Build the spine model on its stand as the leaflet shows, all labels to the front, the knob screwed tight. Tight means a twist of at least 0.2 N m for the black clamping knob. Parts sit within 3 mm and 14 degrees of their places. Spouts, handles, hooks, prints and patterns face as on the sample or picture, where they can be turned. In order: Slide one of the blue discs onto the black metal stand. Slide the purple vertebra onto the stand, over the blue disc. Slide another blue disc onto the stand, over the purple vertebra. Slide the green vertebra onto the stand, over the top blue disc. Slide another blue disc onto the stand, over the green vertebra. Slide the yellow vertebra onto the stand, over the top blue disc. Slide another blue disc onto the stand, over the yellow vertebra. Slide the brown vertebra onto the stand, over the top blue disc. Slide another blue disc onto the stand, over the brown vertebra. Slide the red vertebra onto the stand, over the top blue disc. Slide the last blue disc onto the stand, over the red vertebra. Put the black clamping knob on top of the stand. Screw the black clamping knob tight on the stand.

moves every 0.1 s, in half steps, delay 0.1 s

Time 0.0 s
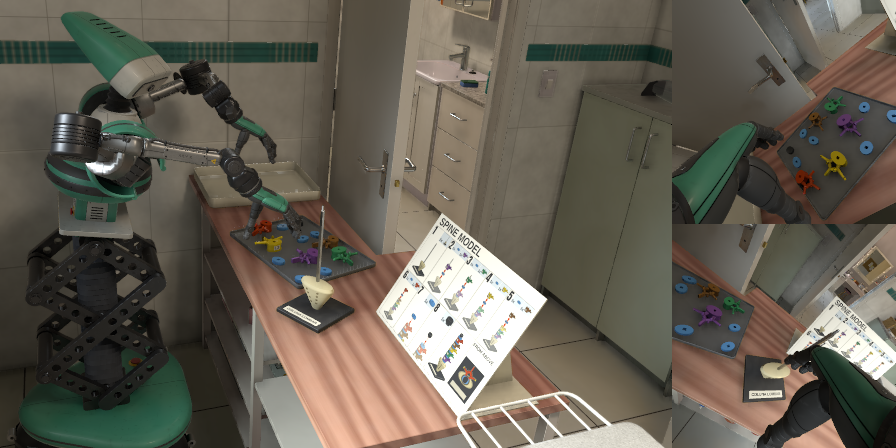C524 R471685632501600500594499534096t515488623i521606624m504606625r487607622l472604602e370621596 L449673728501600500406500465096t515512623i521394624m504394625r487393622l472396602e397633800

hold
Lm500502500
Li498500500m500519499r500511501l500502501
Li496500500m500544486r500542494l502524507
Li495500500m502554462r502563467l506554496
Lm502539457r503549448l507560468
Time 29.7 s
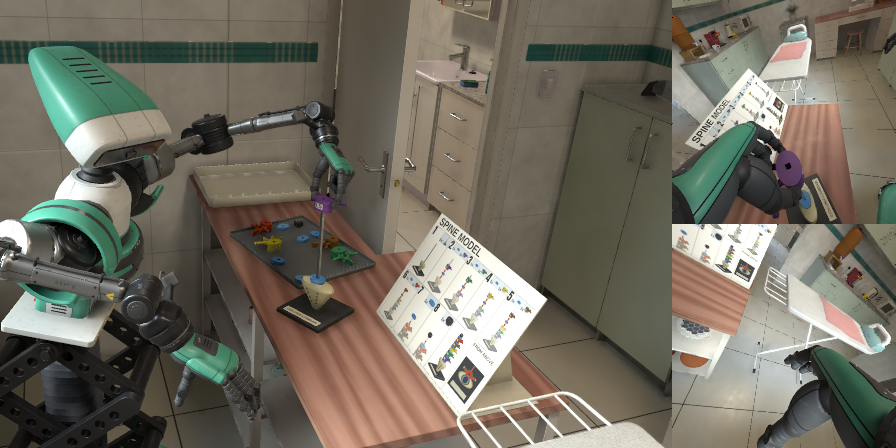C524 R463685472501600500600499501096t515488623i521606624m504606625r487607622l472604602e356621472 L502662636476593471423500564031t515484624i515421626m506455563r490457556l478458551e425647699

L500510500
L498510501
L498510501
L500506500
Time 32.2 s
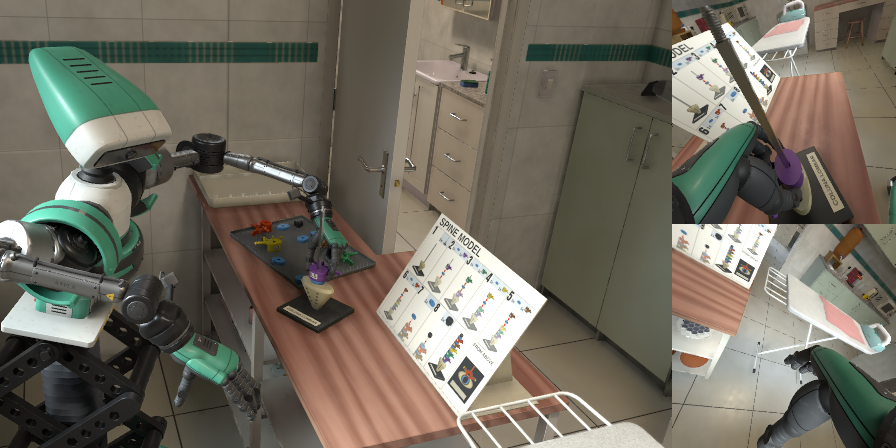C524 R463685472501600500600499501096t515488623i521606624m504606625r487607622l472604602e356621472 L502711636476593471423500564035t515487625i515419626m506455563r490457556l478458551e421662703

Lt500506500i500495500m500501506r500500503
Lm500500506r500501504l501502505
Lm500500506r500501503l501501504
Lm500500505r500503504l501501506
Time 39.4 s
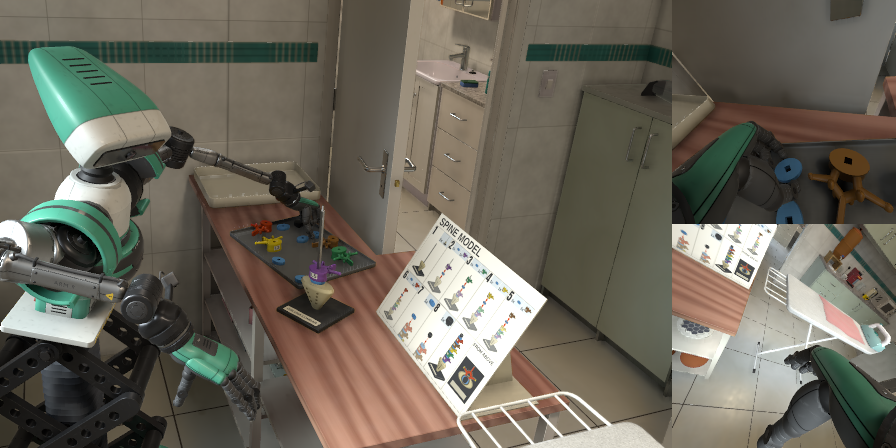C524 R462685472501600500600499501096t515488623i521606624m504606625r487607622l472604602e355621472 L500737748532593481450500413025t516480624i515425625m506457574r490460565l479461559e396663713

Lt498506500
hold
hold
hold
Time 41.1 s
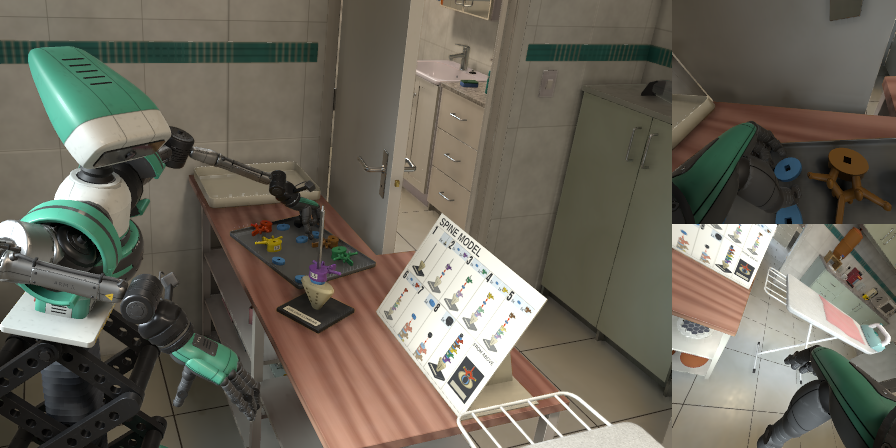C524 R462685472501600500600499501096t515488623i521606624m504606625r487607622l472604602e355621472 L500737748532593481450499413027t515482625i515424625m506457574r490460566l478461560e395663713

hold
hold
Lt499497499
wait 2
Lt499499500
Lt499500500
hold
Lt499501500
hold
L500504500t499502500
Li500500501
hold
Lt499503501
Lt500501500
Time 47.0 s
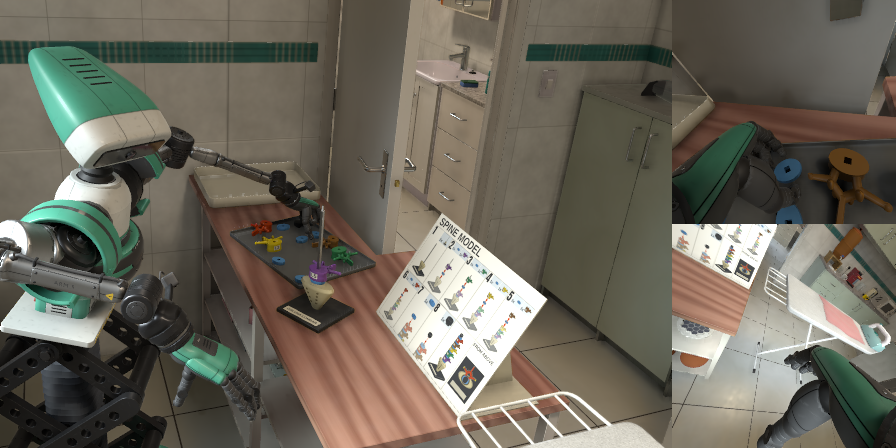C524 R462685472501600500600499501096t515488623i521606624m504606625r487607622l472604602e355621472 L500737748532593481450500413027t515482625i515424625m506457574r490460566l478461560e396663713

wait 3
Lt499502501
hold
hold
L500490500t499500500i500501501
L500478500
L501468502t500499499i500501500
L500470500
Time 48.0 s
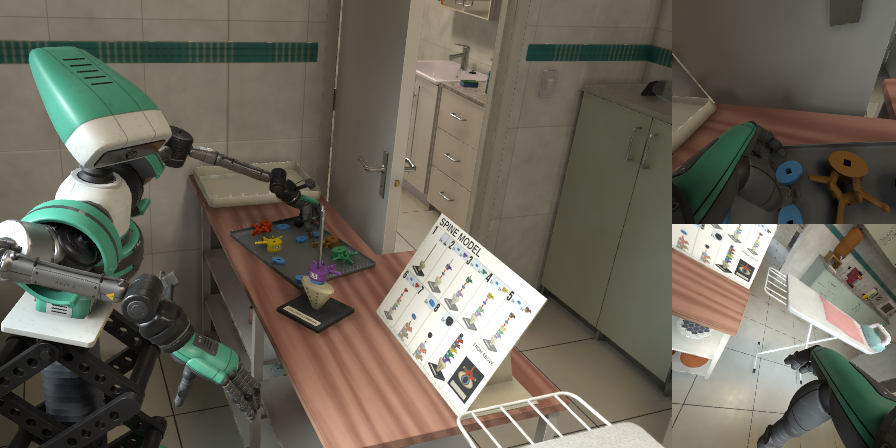C524 R463685472501600500600499501096t515488623i521606624m504606625r487607622l472604602e355621472 L500735748532593481450500413026t514482625i515425626m506457574r490460566l478461560e395662713

L500480500
hold
hold
hold
hold
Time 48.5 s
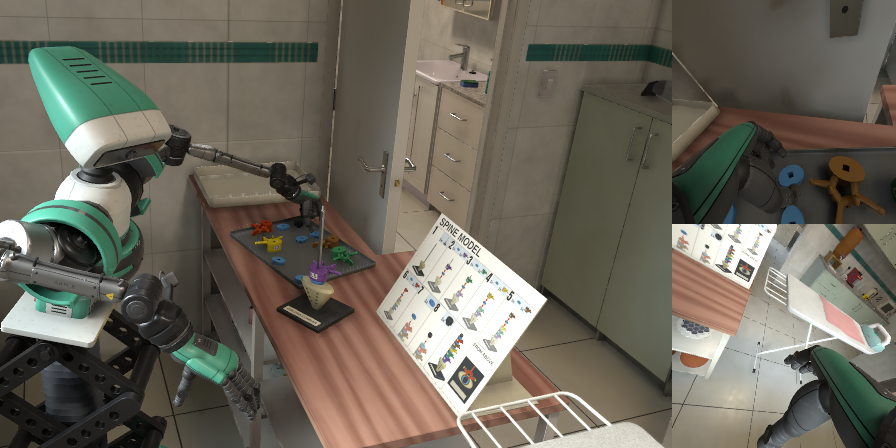C524 R463685472501600500600499501096t515488623i521606624m504606625r487607622l472604602e355621472 L500731748532593481450500413025t515481624i515425625m506457574r490460566l478461560e394661713

L499514498500498500500
L498526497
L498532497500498500500
L498526501
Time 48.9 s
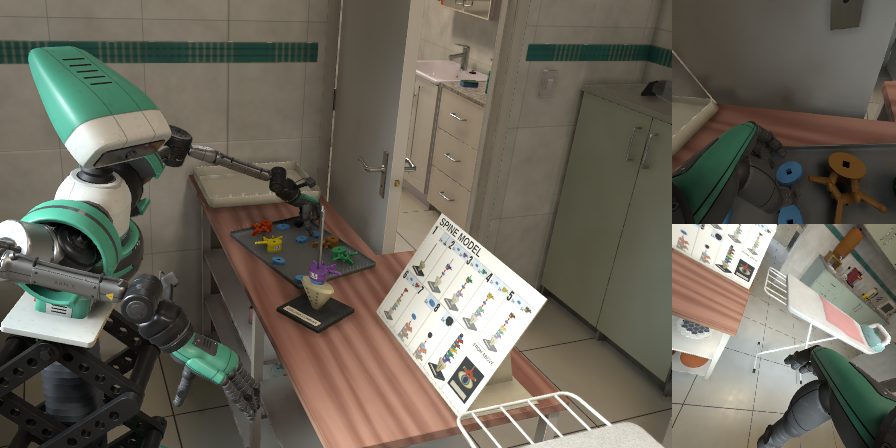C524 R463685472501600500600499501096t515488623i521606624m504606625r487607622l472604602e355621472 L499735748532593482451500413025t515481624i515425625m506457574r490460566l478461560e394662713

L498516501
L498506501
hold
Lt500498500i500502500
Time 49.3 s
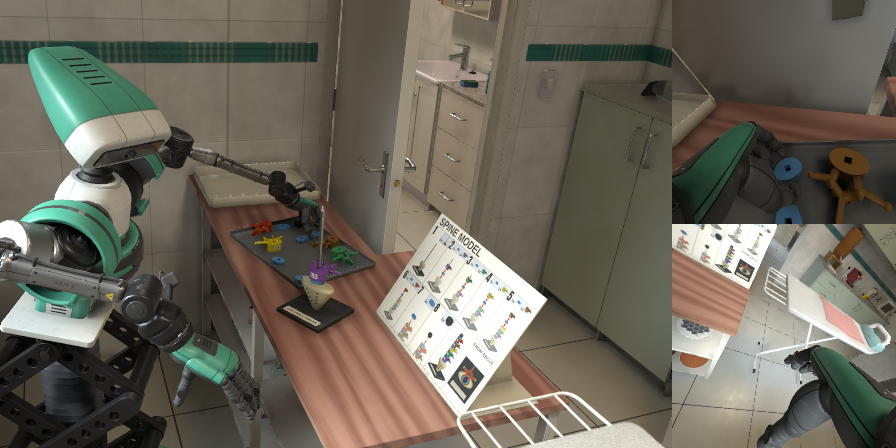C524 R462685472501600500600499501096t515488623i521606624m504606625r487607622l472604602e355621472 L499737748533593482451500413025t515481624i515425625m506457574r490460566l478461560e395663713

Lt500493500i500508500
L500504500t500495500i500506500
Lt500494499i500506499m500500499r500500499l501500499
Lt500488498i501512497m500500497r500500497l501500497
Lt501485497i502515496
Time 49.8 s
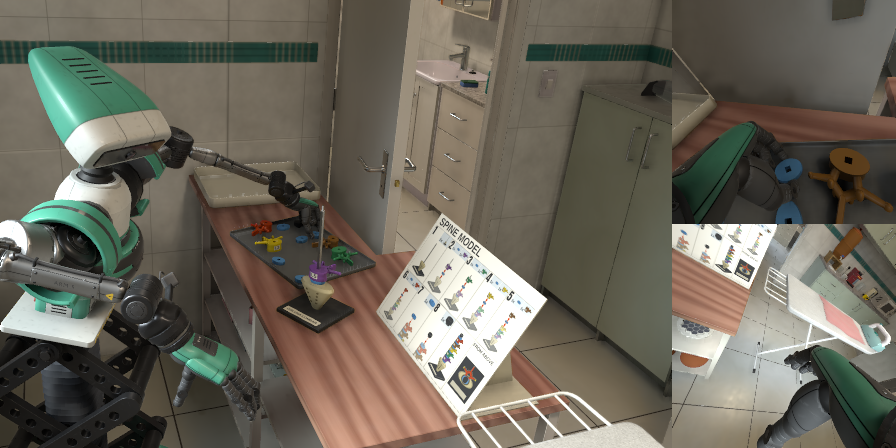C524 R462685472501600500600499501096t515488623i521606624m504606625r487607622l472604602e355621472 L499737748533593482451500413017t516476624i515432625m506457573r490460565l479461559e395663713

Lt500486497m500500497r500500497l501500497
Lt500485497m500500497r500500497
Lm500500497r500500497l500500498
Lm500500497r500500497l500500498
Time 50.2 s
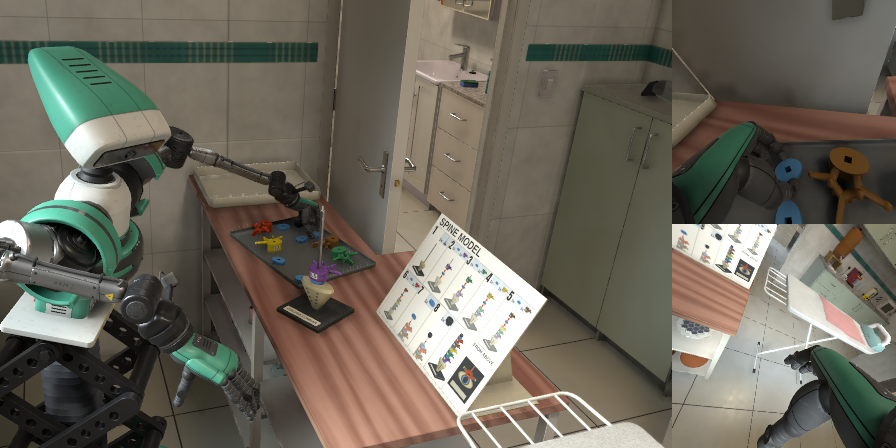C524 R462685472501600500600499501096t515488623i521606624m504606625r487607622l472604602e356621472 L499737748532593482451500413015t516474624i516433625m507457569r491460561l479461556e395663713

Lm500500497r500500497l500500498
L501502502t500487497i501511497m500500497l500499498
L501486502t500490497i501509498m500500497r499499498l500499498
L502464499t500492498i500507499m500499498
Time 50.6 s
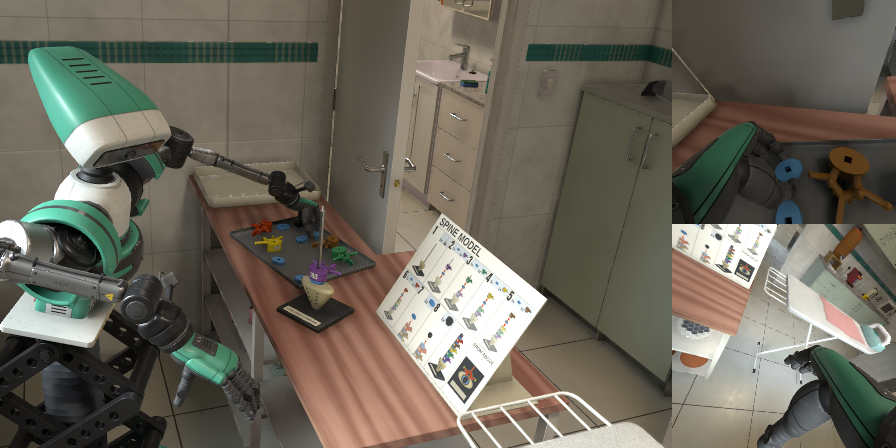C524 R462685472501600500600499501096t515488623i521606624m504606625r487607622l472604602e355621472 L499737748532593482451500413015t516474624i516433625m507457565r491460558l479460553e395663713

L501428489t500494499i500505499m500499498r500499499l500499499
L501404472500502500500t500498500i500502500m500499500r500498500l500499500
L500396442500506500500m500500502r500498501l500500501
L499408412500508500500m500500503r500499502l500501502
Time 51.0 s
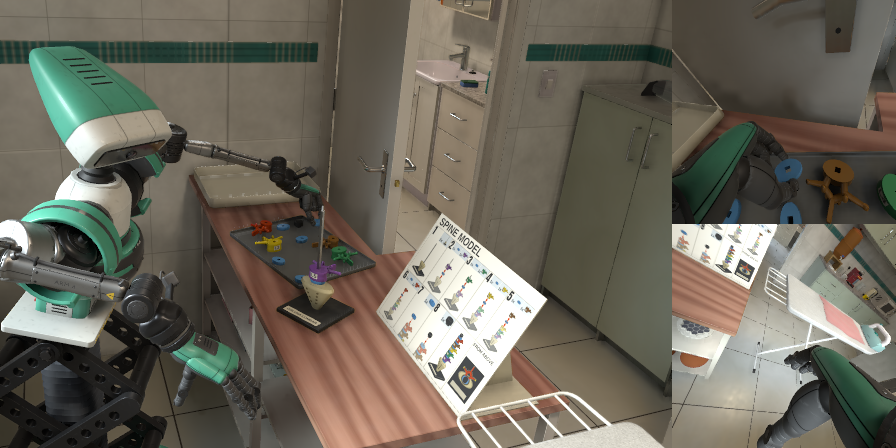C524 R463685472501600500600499501096t515488623i521606624m504606625r487607622l472604602e355621472 L499722744532593482451500413017t515475624i515432625m507456564r490459557l478459552e391660714

L500416393t500496499i500505499m500500503r500500502
L500420388498506501500
L500420388498508501500t500495499
L500420388497508500500i501506499
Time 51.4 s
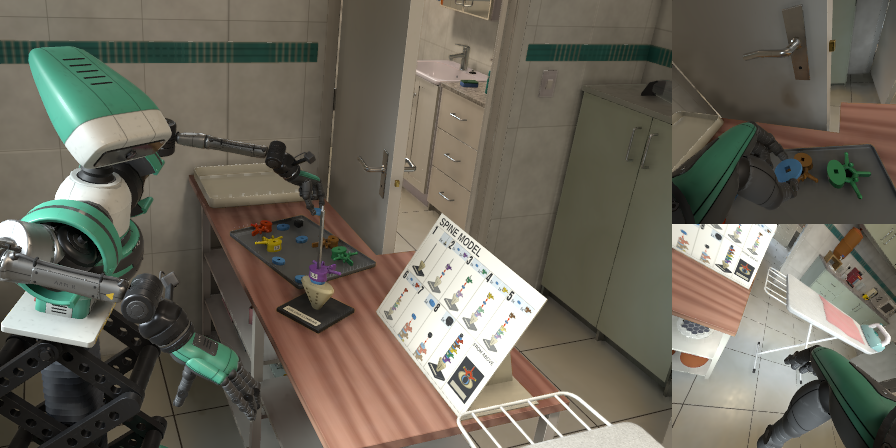C524 R463685472501600500600499501096t515488623i521606624m504606625r487607622l472604602e355621472 L499705723531593481447500415016t515475624i515432625m507456567r490458559l478460554e385656714

L499420389497506500500
L500422388498506501500
L499422386498508501500
L501420385498508501500
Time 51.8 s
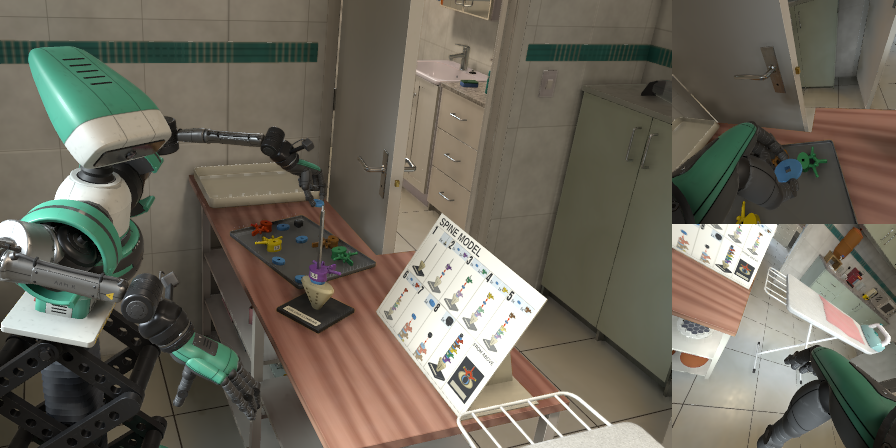C524 R463685472501600500600499501096t515488623i521606624m504606625r487607622l472604602e355621472 L498687698531593479443500418016t515475624i515432625m507456567r490458559l478460554e388655714

L499420386498508501500
L500420388500508500500e570490488
L500420388500506500500e573484483
L499420386500506500500e583480476
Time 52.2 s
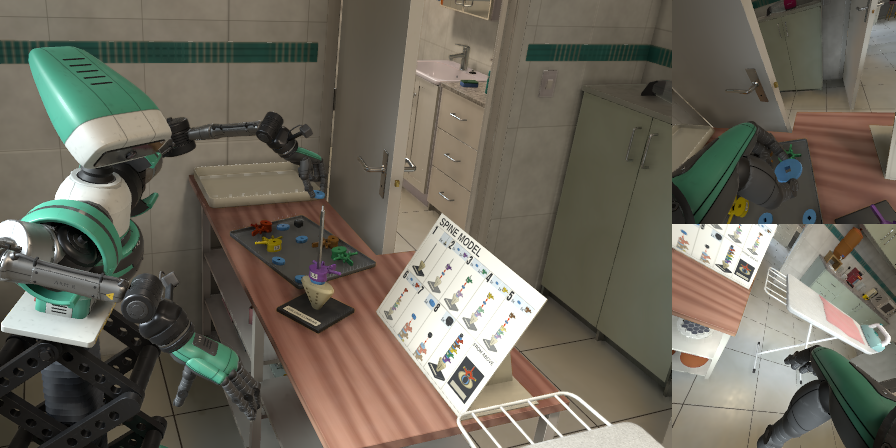C524 R463685472501600500600499501096t515488623i521606624m504606625r487607622l472604602e355621472 L498672678530593478440500420016t515475624i515432625m507456567r490458559l478460554e397655713

L500430383498506501500e589482468
L500442383498508501500e589480461
L500468390e577480459
L499492404500504500500
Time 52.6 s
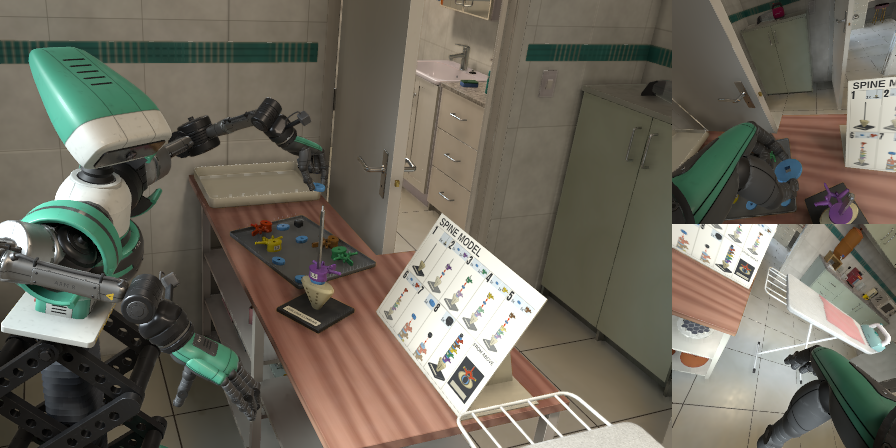C524 R463685472501600500600499501096t515488623i521606624m504606625r487607622l472604602e356621472 L497659654529593476436500423016t515475624i515432625m507456567r490458559l478460554e414651706

L498510430500504500500
L498512456i501504499
L500510480t501496499i500504499r500500501l501500501
hold
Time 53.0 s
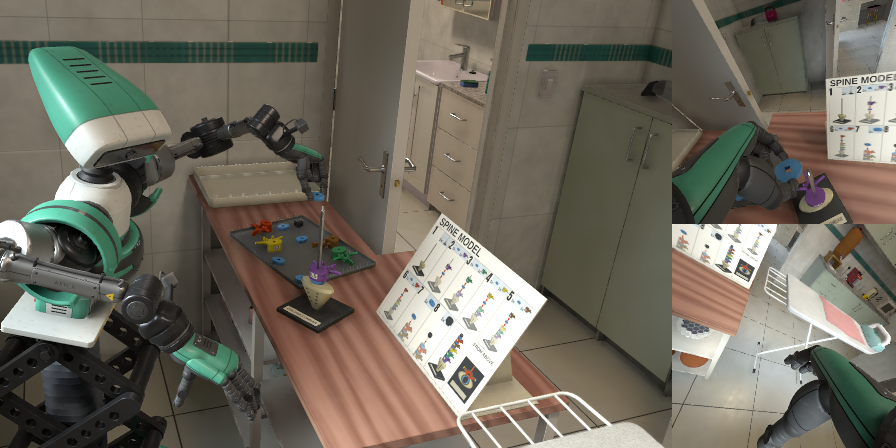C524 R463685472501600500600499501096t515488623i521606624m504606625r487607622l472604602e355621472 L497661641528593476435500424016t515475624i515432625m507456567r490458560l478460554e425649700

Lm500500501
hold
hold
L503498498
L505500493
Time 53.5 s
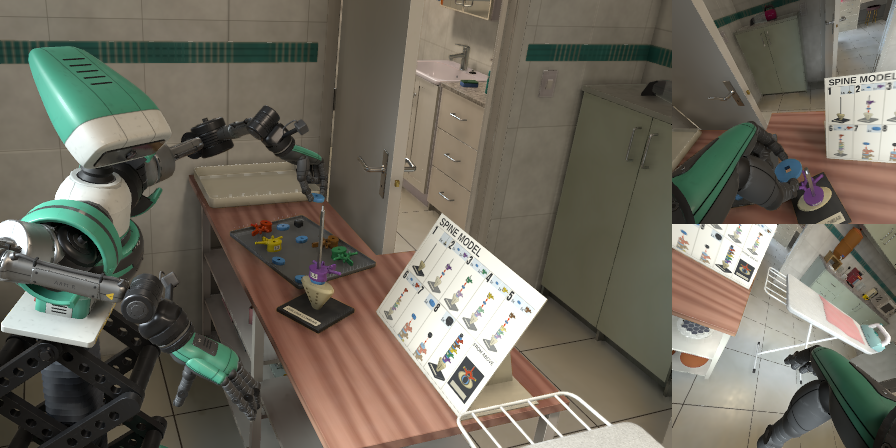C524 R463685472501600500600499501096t515488623i521606624m504606625r487607622l472604602e355621472 L497661641528593475435500424016t516475624i515432625m507456568r490458560l479460555e425650700

L508500491
L508500491
L508498491
L508498491
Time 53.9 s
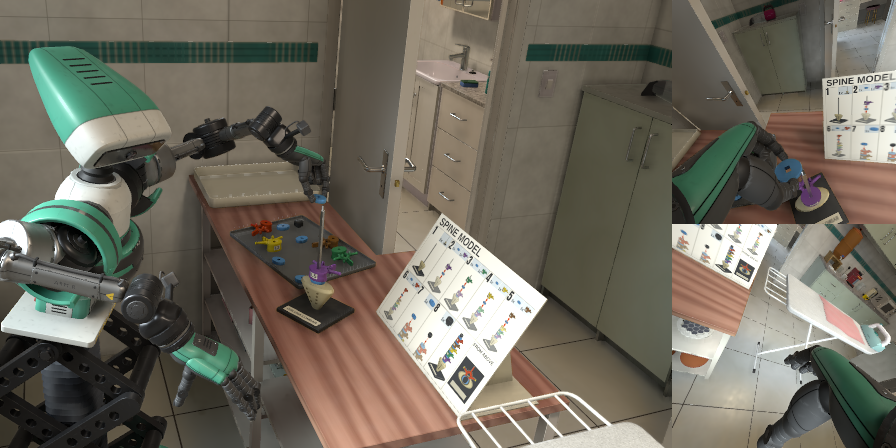C524 R463685472501600500600499501096t515488623i521606624m504606625r487607622l472604602e355621472 L498661639528593475435500424016t516475624i515432625m507456568r490458560l479460555e426649699

L508500491
L508500491
L509500493
L507500492
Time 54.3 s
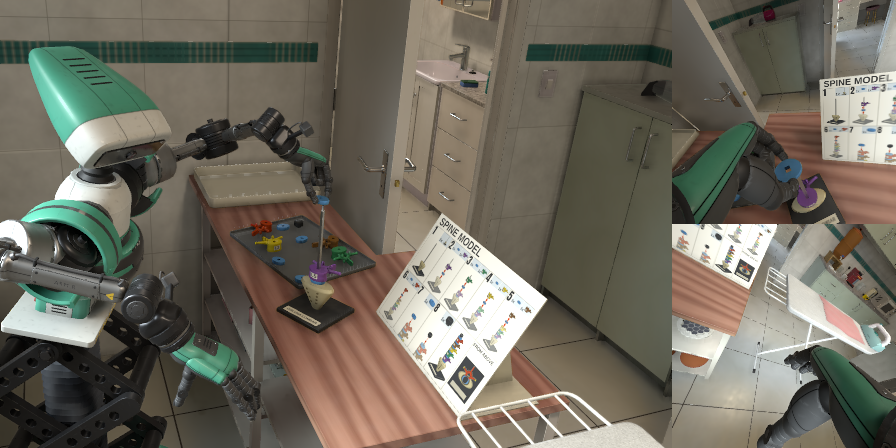C524 R463685472501600500600499501096t515488623i521606624m504606625r487607622l472604602e355621472 L500661637528593475435500424016t516475624i515432625m507456568r490458560l479460555e428649697

L505502493
L503506495
L503510498
L502510499t499496500i501505499
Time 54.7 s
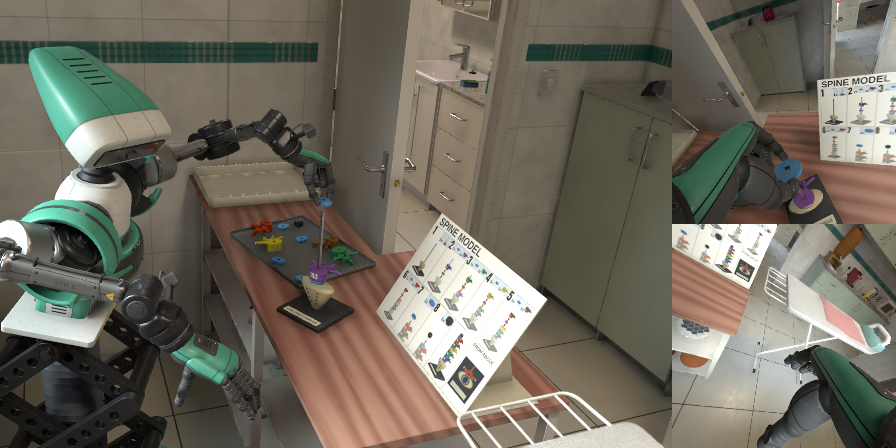C524 R463685472501600500600499501096t515488623i521606624m504606625r487607622l472604602e355621472 L501661636528593475435500424016t516475624i515432625m507456568r490458560l479460555e430649696

L500510500
L498510501
L498512501
L500512500
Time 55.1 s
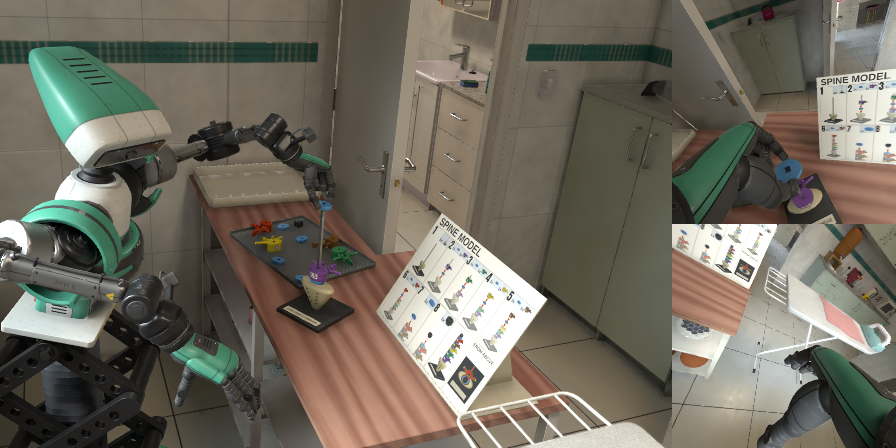C524 R463685472501600500600499501096t515488623i521606624m504606625r487607622l472604602e355621472 L502664636528593475435500424016t515475625i515432625m507456568r490458560l479460555e429650696

L500512500
L500512500
L500510500
L500510500
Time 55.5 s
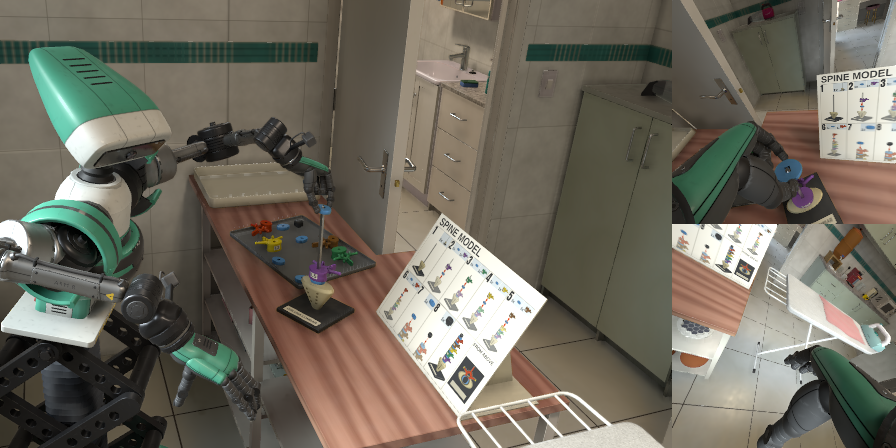C524 R463685472501600500600499501096t515488623i521606624m504606625r487607622l472604602e355621472 L502666636528593475435500424016t515475625i515433625m507456568r490458560l479460555e429651697

L500506500
Lt501495499
hold
hold
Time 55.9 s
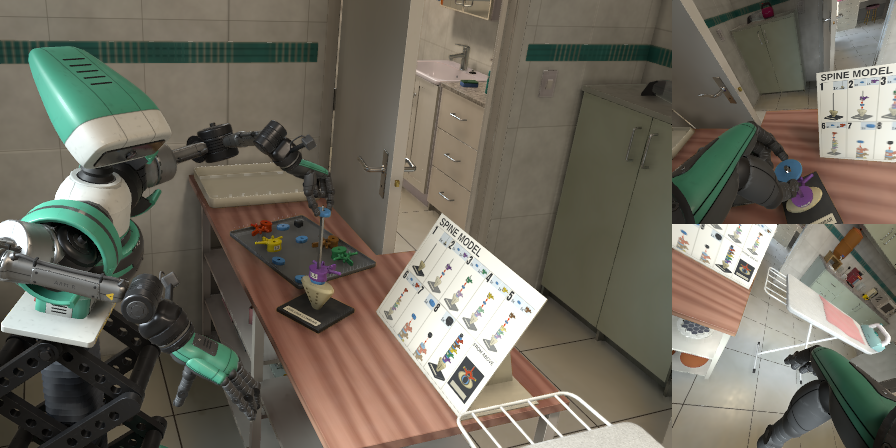C524 R463685472501600500600499501096t515488623i521606624m504606625r487607622l472604602e355621472 L502668636528593475435500424016t515475625i515433625m507456568r490458560l479460555e429652697

L500514500
L500530500
L498556501e491514507
L498572501e487518510
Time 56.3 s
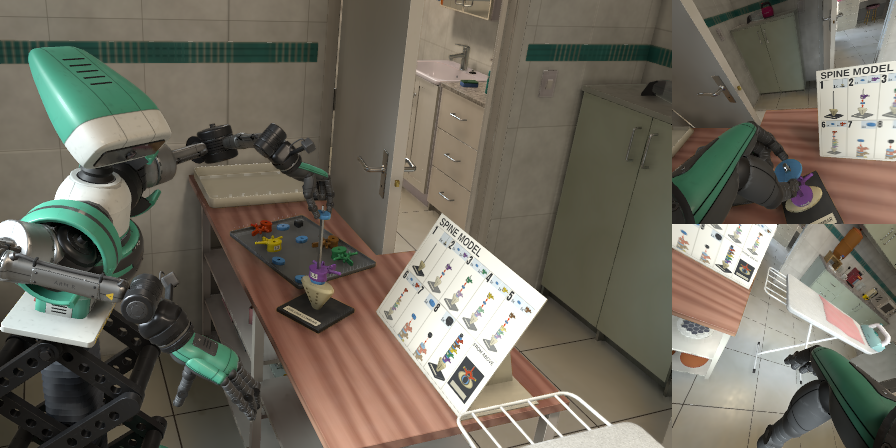C524 R462685472501600500600499501096t515488623i521606624m504606625r487607622l472604602e355621472 L502671636528593475435500424016t515475625i515432625m507456568r490458560l479460555e428653697

L498582501
L499584498
L499586498
L498584501
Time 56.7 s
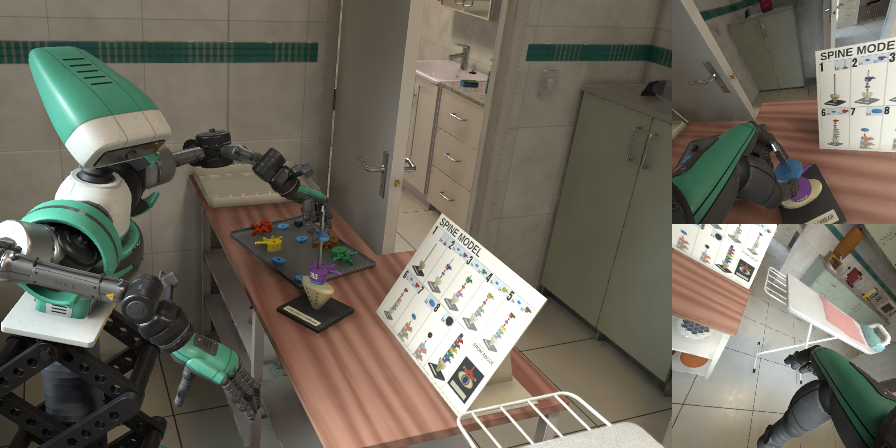C524 R463685472501600500600499501096t515488623i521606624m504606625r487607622l472604602e355621472 L502686636528593475435500424016t515475625i515432625m507456568r490458560l479460555e426658699

L498576501
L497566500e494516502
L499546498
L500528500t501496499i500503499
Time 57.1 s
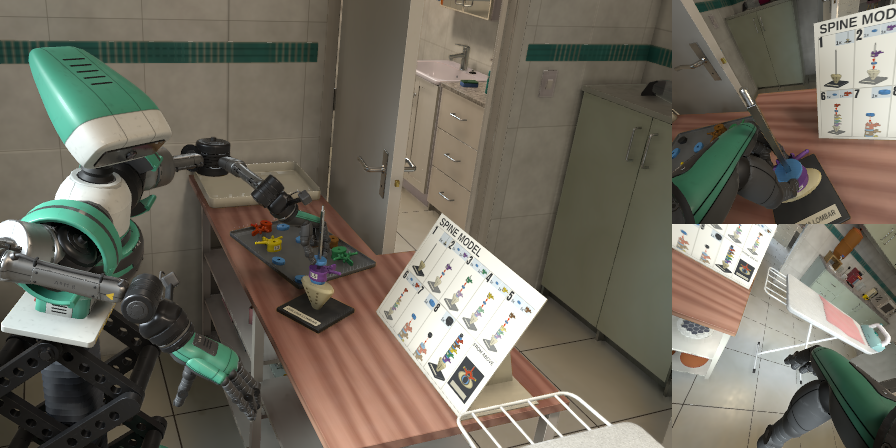C524 R463685472501600500600499501096t515488623i521606624m504606625r487607622l472604602e355621472 L501702636528593475435500424016t515475625i515432625m507456568r490458560l479460555e425664700

L500514500t500499500i500501500
Lt500501500i500499500
Lt499502500i500499500
Lt499502500i500498500
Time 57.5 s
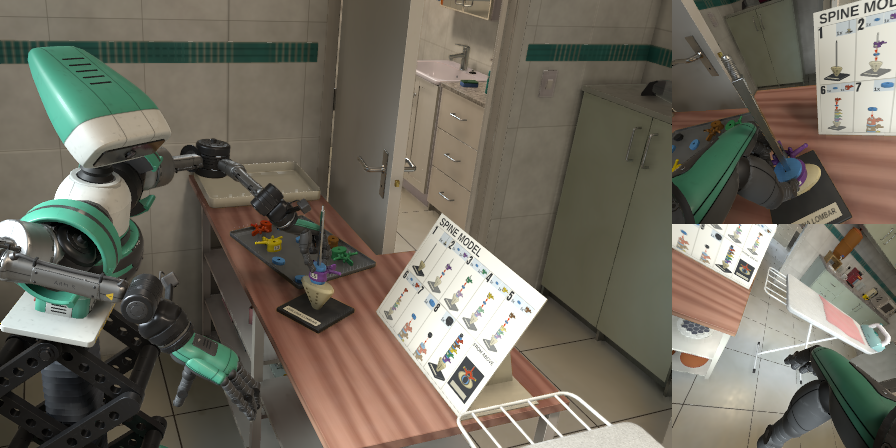C524 R462685472501600500600499501096t515488623i521606624m504606625r487607622l472604602e356621472 L501706636528593475435500424017t516476625i515432625m507456568r490458560l479460555e424664700

Lt500503500i500497500
Lt500506500i500494500m500500501r500500501l500500501
Lm500501503r500500502l500500502
Li500496500m500501504l500501503
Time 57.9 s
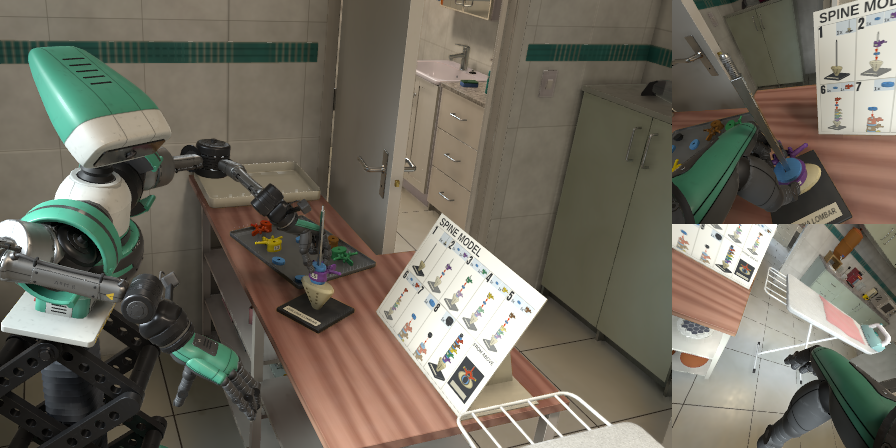C524 R463685472501600500600499501096t515488623i521606624m504606625r487607622l472604602e356621472 L501706636528593475435500424025t515481625i515426625m507456569r490458561l479460555e424664700

Lm500500504r500500502
Lm500500503r500500502l500501502
Ll500500502
Lr500500502
Lr500501501
hold
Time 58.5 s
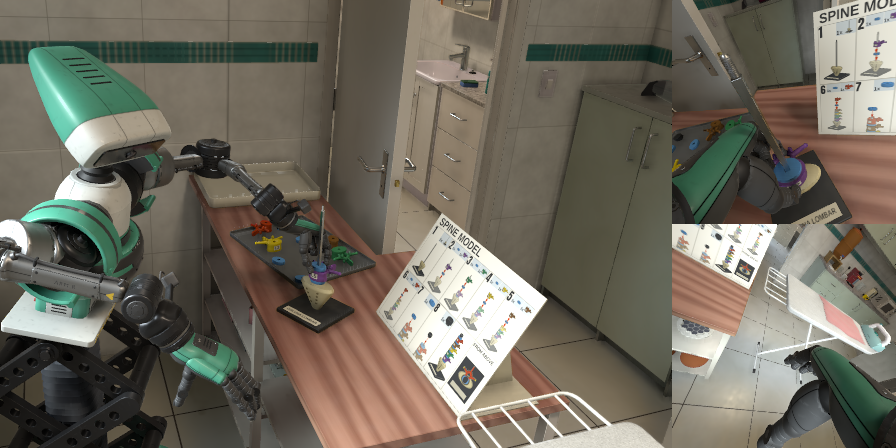C524 R463685472501600500600499501096t515488623i521606624m504606625r487607622l472604602e356621472 L501706636528593475435500424028t515483625i515424625m507457574r490458565l478461559e424664700

L498496501r500501501
L495484504
L487468513
L466458534
L449460561
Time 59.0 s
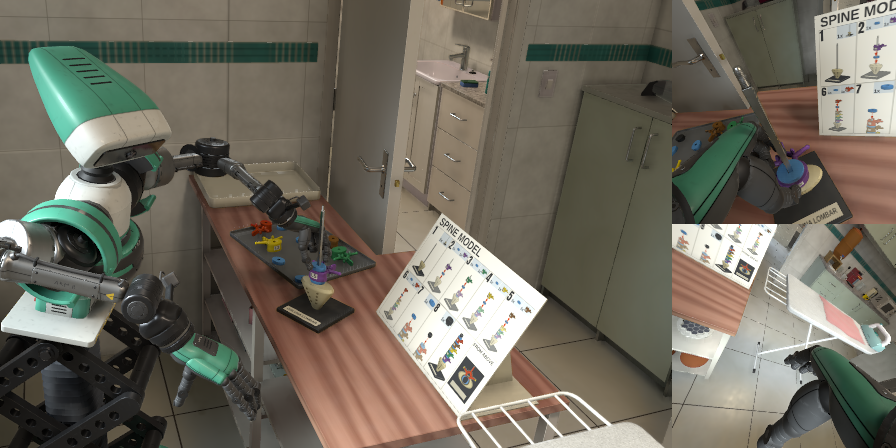C524 R463685472501600500600499501096t515488623i521606624m504606625r487607622l472604602e356621472 L500702637528593475435500424028t515483625i515424625m507457574r490460566l478461560e421662703

L463484593500504500500
L495510616500508500500t500503500i500497500
L525532625500510503500t500508500i500491500
L541538623500512500500t500508500
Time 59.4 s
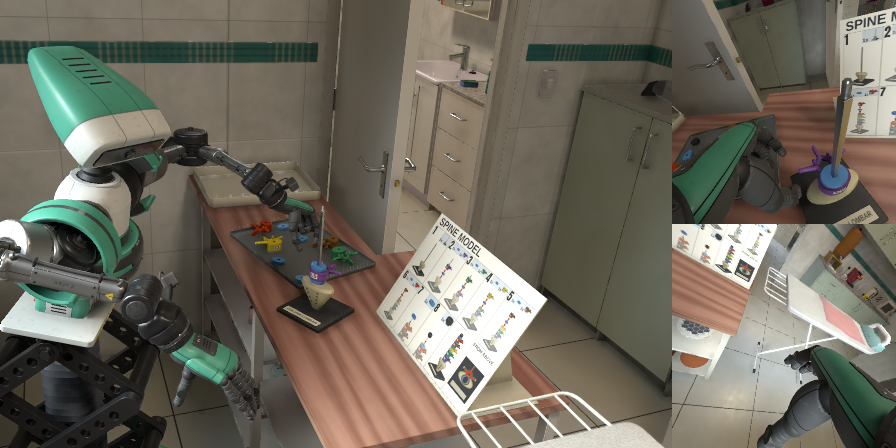C524 R462685472501600500600499501096t515488623i521606624m504606625r487607622l472604602e356621472 L494700654528593475433500426029t515483625i515423625m507457574r490460566l478461560e406660710

L548540620500512500500
L547540621500510500500
L547540621500510500500
L546542619500512497500
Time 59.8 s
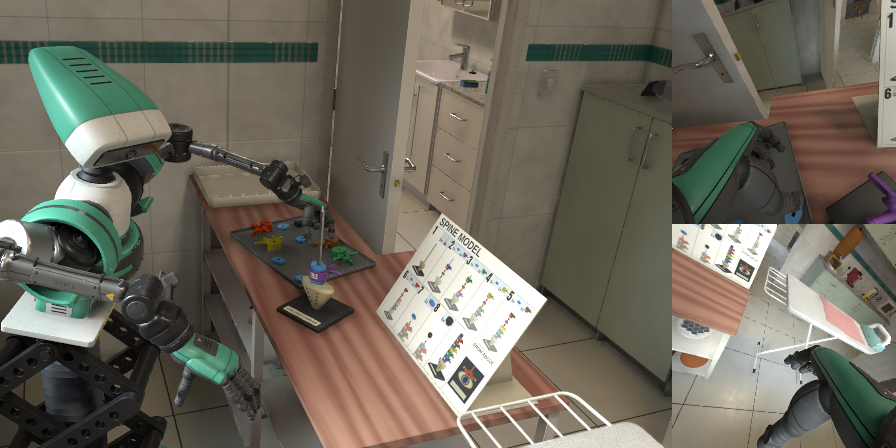C524 R463685472501600500600499501096t515488623i521606624m504606625r487607622l472604602e355621472 L503708678525593472427499432040t515491625i515415625m507457574r490460566l478461560e396659713

L547546618500512497500
L544548613500510500500
L537554596500508500500e532510492
L525556574502506499500
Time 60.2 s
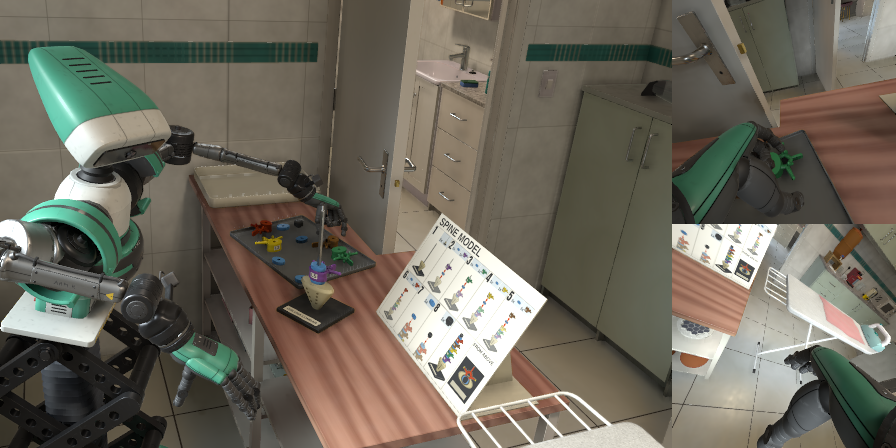C524 R463685472501600500600499501096t515488623i521606624m504606625r487607622l472604602e355621472 L512717702522593470421499438041t515491625i515415625m507457574r490460566l478461560e398661712

L516546546502504499500
L507536525
L503518510
hold
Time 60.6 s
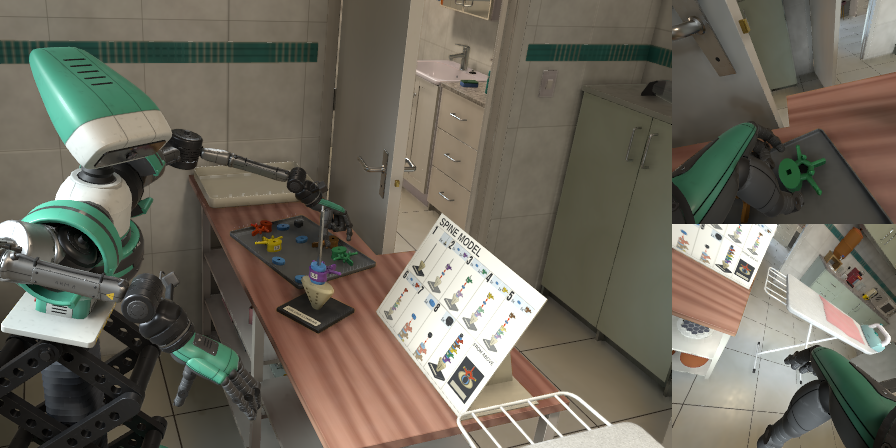C524 R463685472501600500600499501096t515488623i521606624m504606625r487607622l472604602e355621472 L516726714522593469419499441041t515491625i515415625m507457574r490460566l478461560e403663711

hold
L500500497
L502502499
L503510500
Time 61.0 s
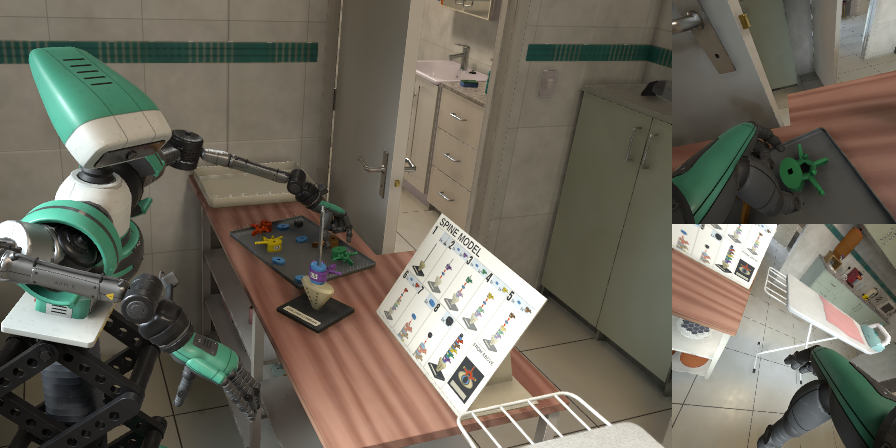C524 R463685472501600500600499501096t515488623i521606624m504606625r487607622l472604602e355621472 L516727714522593470420499441041t515491625i515415625m507457574r490460566l478461560e403663711

L502520503
L502528503
L501530502t500496500i500503500
L502526499t500491500i500509500
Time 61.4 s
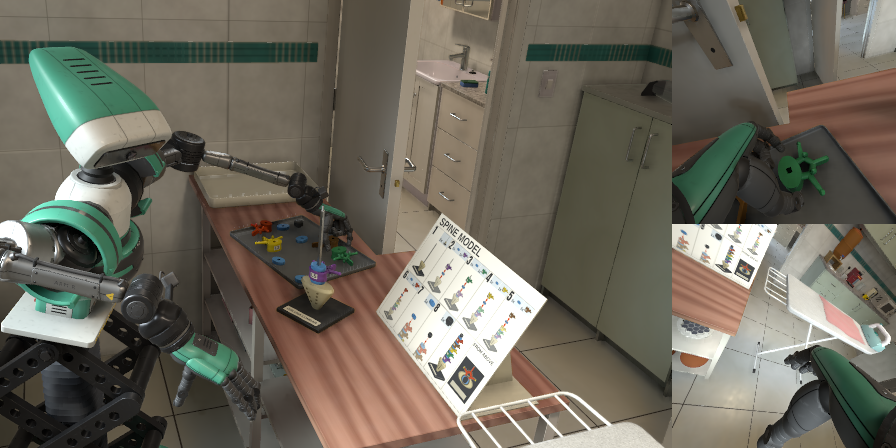C524 R463685472501600500600499501096t515488623i521606624m504606625r487607622l472604602e355621472 L517731714522593470419499441041t515491625i515415625m507457574r490460566l478461560e404665710

L500520500t500498500i500502500
L500510500t500493500i500507500m500500499r500500499l501500499
L498504501500498500500t500500499i500502500m500500501r499500500l501500500
Lt500494499i500508499m500500499r500500499l500500499
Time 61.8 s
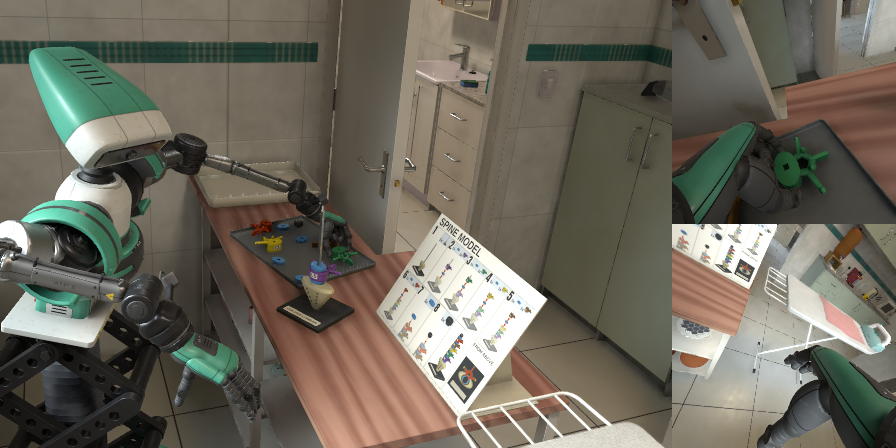C524 R463685472501600500600499501096t515488623i521606624m504606625r487607622l472604602e355621472 L517735714522593470419499441032t515486625i515421625m507457574r490460566l479461559e405666710

Lt501487498i501514498m500500497r500500497l500500497
L500498500t501483498i502516498
L500484500m500500497r500500497
L500466500500498500500t501481497i502517497m500500497r500500497l501499498
